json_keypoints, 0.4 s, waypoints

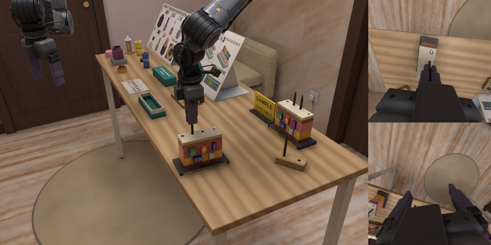R 390 43 1110, 0 0 -100, 0 -100 0, 94. L 222 454 988, 0 0 -100, -63 -78 0, 7. Base. Camera 937 906 1481, -71 -48 -51, -53 84 -5
{"right": {"points": [389.7, 42.6, 1229.6, 389.7, 99.6, 1109.6, 389.7, -14.4, 1109.7]}, "left": {"points": [222.5, 454.2, 1108.1, 213.8, 443.8, 988.1, 230.8, 464.7, 988.1]}, "base": [0.0, 0.0, 0.000]}

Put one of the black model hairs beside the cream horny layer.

{"right": {"points": [389.6, 42.3, 1229.8, 389.6, 99.3, 1109.8, 389.6, -14.7, 1109.7]}, "left": {"points": [222.2, 454.7, 1082.1, 216.0, 446.4, 962.2, 228.6, 462.1, 962.1]}, "base": [0.0, 0.3, -0.001]}
